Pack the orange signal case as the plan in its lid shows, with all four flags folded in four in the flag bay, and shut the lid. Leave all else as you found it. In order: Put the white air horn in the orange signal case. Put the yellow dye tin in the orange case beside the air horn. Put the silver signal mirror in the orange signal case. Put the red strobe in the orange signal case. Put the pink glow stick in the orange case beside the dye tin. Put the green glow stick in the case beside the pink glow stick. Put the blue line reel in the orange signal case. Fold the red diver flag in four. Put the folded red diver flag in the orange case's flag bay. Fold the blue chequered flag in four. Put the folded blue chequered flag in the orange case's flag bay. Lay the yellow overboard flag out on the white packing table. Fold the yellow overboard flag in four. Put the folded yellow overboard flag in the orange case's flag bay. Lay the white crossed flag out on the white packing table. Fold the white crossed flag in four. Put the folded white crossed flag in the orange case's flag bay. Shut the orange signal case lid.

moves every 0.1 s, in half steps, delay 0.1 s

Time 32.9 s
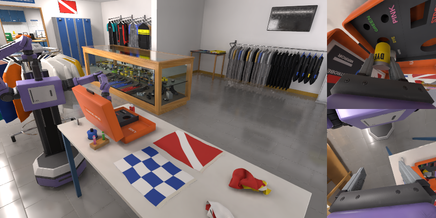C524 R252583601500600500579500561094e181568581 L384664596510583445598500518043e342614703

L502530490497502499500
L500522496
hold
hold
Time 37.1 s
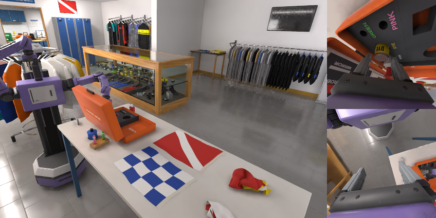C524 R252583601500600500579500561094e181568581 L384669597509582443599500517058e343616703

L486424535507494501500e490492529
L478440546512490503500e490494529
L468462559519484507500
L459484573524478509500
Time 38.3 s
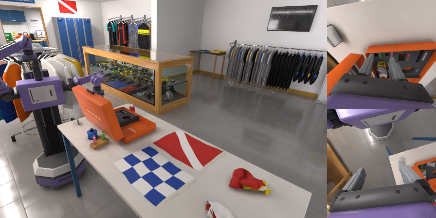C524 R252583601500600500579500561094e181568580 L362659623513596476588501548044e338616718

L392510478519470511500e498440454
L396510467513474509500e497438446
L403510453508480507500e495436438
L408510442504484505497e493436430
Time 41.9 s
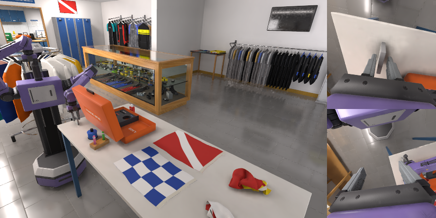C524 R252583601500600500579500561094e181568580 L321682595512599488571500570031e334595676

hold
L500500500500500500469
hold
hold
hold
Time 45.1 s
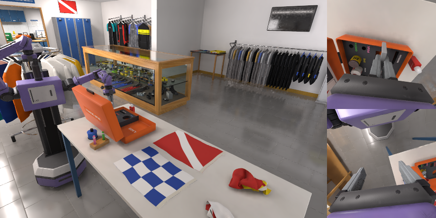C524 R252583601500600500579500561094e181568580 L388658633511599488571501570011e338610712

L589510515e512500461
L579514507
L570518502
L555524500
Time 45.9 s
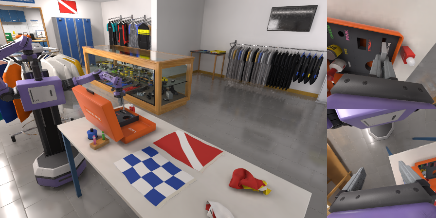C524 R252583601500600500579500561094e181568580 L409664636512599488571500570011e342610700

L502538499
L500530500
L500522500
hold
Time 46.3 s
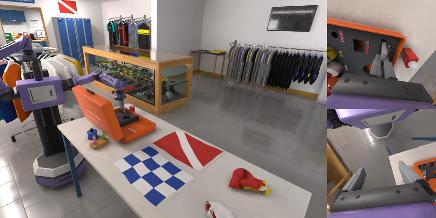C524 R252583601500600500579500561094e181568580 L409670635512599488571500570011e342612700

L500506500
hold
hold
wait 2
L498500501
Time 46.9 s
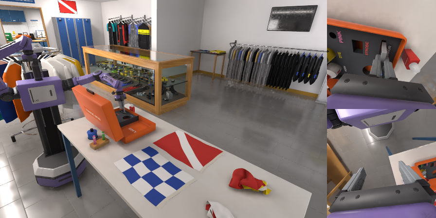C524 R252583601500600500579500561094e181568580 L409672635512599488571500570011e342612700

hold
L498502501
L498504501
L498506501
L498508501500498500500
L500512500
L500514500
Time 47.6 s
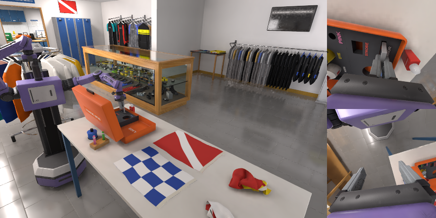C524 R252583601500600500579500561094e181568580 L409672636512599488571500570011e342613701

L499518498
L499518498
L498520501
L498520501
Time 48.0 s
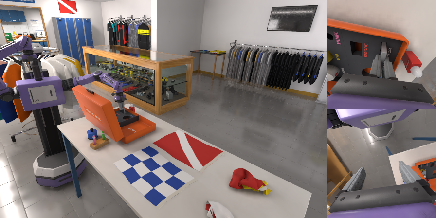C524 R252583601500600500579500561094e181568580 L409675635512599488571500571011e343613700

L498520501
L500518500
L500516500
L500512500
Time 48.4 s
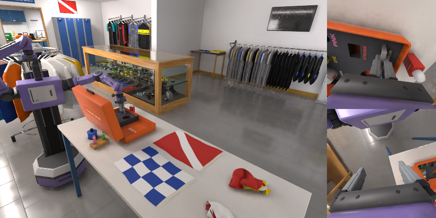C524 R252583601500600500579500561094e181568580 L409678636512599488571500571011e343614700

L500508500
hold
hold
hold
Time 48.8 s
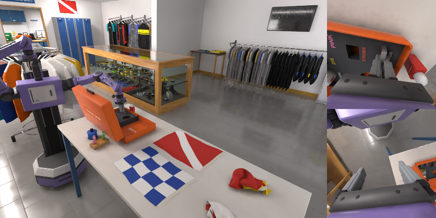C524 R252583601500600500579500561094e181568580 L409680636512599488571500571011e343614700

hold
L500500500500500500517
hold
hold
hold
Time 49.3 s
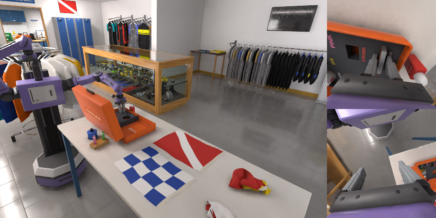C524 R252583601500600500579500561094e181568580 L409680636512599488571500571028e343614700

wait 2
L498492501
L498484501
L496468502e497498508
L495456504
L496442506499500498500
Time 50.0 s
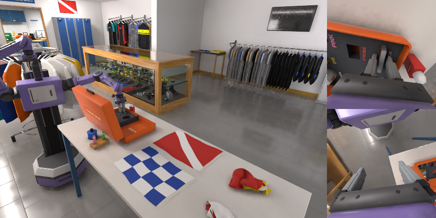C524 R252583601500600500579500561094e181568580 L409678636512599488571500571028e343614701

L499436512498498496505
L508436521495494494500
L519442531494492492508
L535454541490486487500
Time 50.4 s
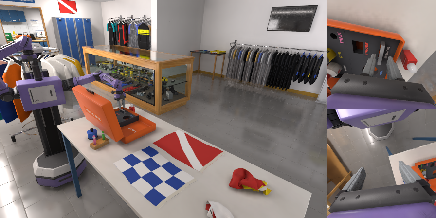C524 R252583601500600500579500561094e181568580 L409669637514598487570500571033e342613703

L547466553485484483506
L557478559484482481500
L561486564485482483500
L558494561489486485500
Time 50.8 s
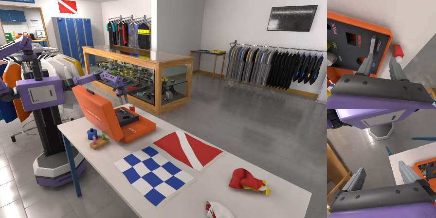C524 R252583601500600500579500561094e181568580 L415663644522596482564500577047e340614710

L552498553492490488500
L539504541497494493500
L529504528498496496503
L517504516
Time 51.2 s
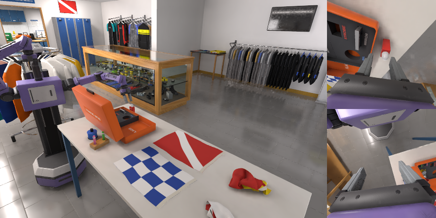C524 R252583601500600500579500561094e181568580 L424662653530593478559500581047e340617714

hold
hold
hold
hold
hold
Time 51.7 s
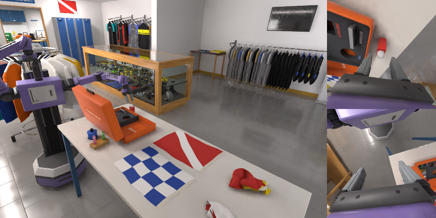C524 R252583601500600500579500561094e181568580 L426663655530593478558500581050e340617714

L500504500
L502508499
L505518497
L506524495500500500497
L508534494
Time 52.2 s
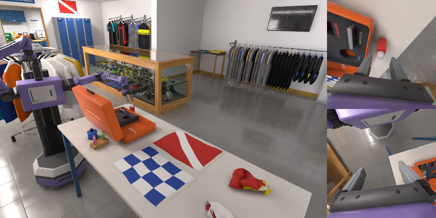C524 R252583601500600500579500561094e181568580 L426664655530593478559500581049e340617714

L509540491
L511544490e506512488
L511544490
L511544490
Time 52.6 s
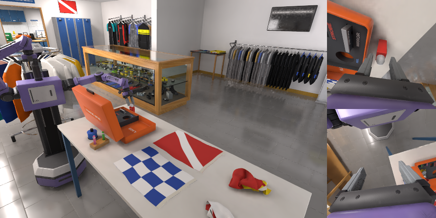C524 R252583601500600500579500561094e181568580 L428670653530593478559500581047e341618712

L512544492
L510542493
L510536493
L506528495
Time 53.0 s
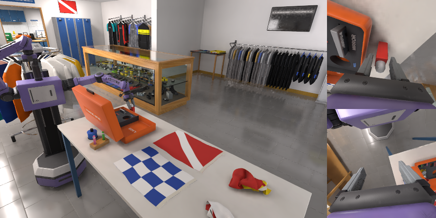C524 R252583601500600500579500561094e181568580 L429677652530593478558500581047e342619709

L505520496
hold
hold
hold
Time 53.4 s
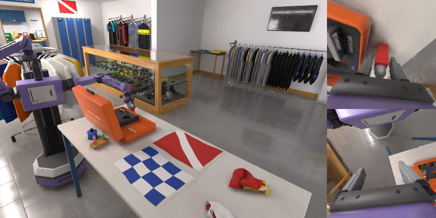C524 R252583601500600500579500561094e181568580 L430680651530593478559500581047e343620707

L500500500
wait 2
L500500500500500500460
L500500500500500500460
L500500500500500500460
L500500500500500500490
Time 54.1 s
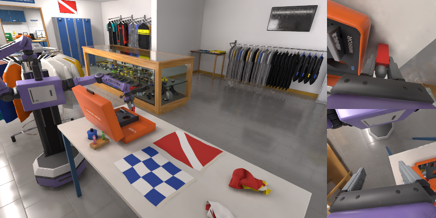C524 R252583601500600500579500561094e181568580 L430681651530593478559500581034e343620707

L500500500500500500490
L500500500500500500490
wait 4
L500490500
L500480500
L500458500
L497440499
L497418499
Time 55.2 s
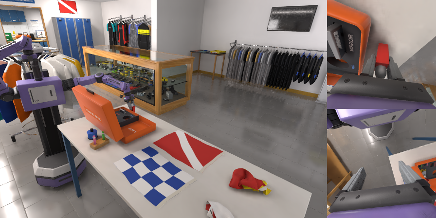C524 R252583601500600500579500561094e181568580 L431678651530593478559500581034e342619707

L496406497
L491408491500502500500
L481418483500504500500
L466436470500506500500
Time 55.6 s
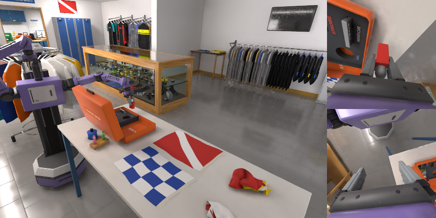C524 R252583601500600500579500561094e181568580 L430666651530593478559500581034e342616707

L451456457500508500500e493492514
L436474444500510500500
L427488435500510500500
L421494431500512500500
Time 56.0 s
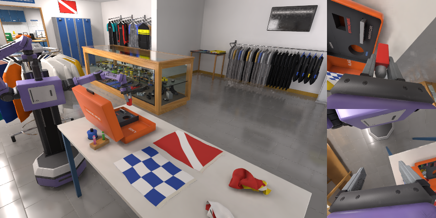C524 R252583601500600500579500561094e181568580 L424657646530593477562500579034e341613709

L417498428500512500500
L417498428500514500500
L418502430501512502500
L424506434499512503500e500496496
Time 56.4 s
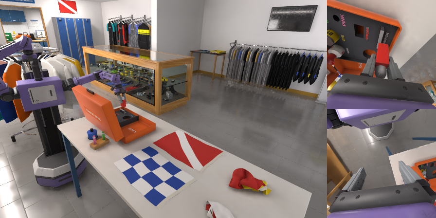C524 R252583601500600500579500561094e181568581 L411657635529593475566499575034e340613711

L431514440499510503500
L442524448
L453534458500504500500
L465542468
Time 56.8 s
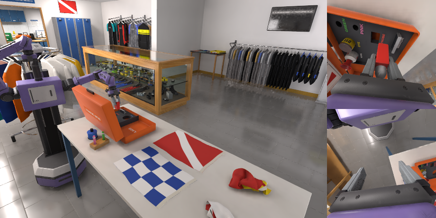C524 R252583601500600500579500561094e181568581 L400659626526593474570500571034e340612710

L476546478
L487546486
L493540494
L496530497
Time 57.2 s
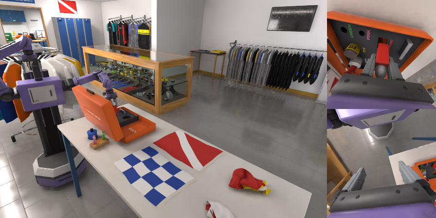C524 R252583601500600500579500561094e181568581 L396665621526593474571500571034e340612709

L498520501
hold
hold
L500502500
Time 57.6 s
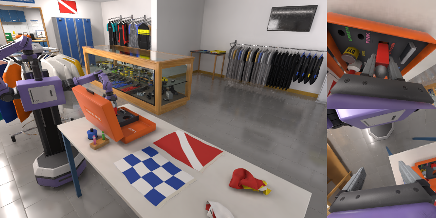C524 R252583601500600500579500561094e181568581 L395669621526593474571500571034e340613709

hold
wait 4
L500500500
hold
L502504499
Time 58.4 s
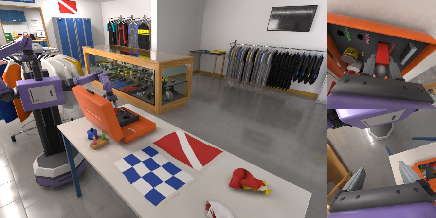C524 R252583601500600500579500561094e181568581 L396670621526593474571500571034e340613709

L501506497
L501508497
L501510497
L500514500
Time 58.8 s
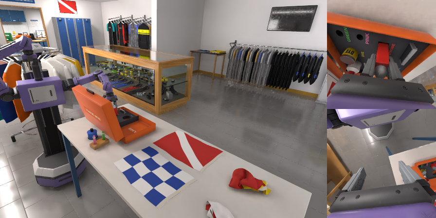C524 R252583601500600500579500561094e181568581 L396671621526593474571500571034e340613708

L500516500
L498518501
L500518500
L500520500
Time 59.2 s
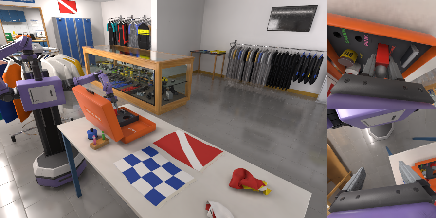C524 R252583601500600500579500561094e181568581 L396674621526593474571500571034e341614708

L500520500
L500518500
L498514501
L498510501
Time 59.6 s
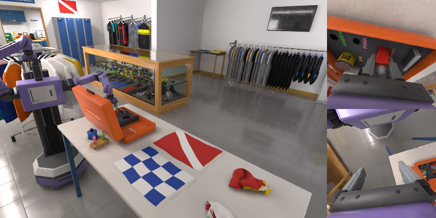C524 R252583601500600500579500561094e181568581 L396677621526593474571500571034e341614708

L498508501
L500504500
hold
hold
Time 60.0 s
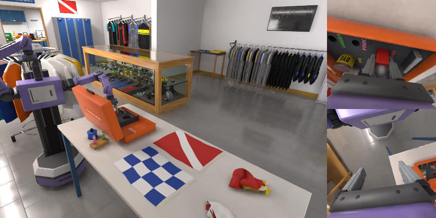C524 R252583601500600500579500561094e181568581 L396678621526593474571500571034e341615708

hold
L500500500500500500518
hold
hold
hold
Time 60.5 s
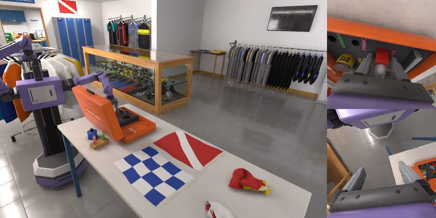C524 R252583601500600500579500561094e181568581 L396678621526593474571500571052e341615708

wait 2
L496490502
L494478505
L487456510e493504523
L484438517500502500500
